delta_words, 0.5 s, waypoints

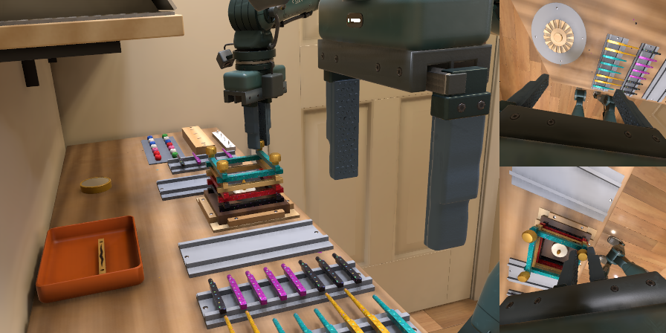R 3 225 808, 0 100 0, 63 0 78, 17. L 82 120 298, 0 100 0, -28 0 96, 110. Base. Camera 322, -2 32 95, 100 6 0

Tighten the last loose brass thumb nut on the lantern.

R cw 32 open 15 L right 0 B500500500
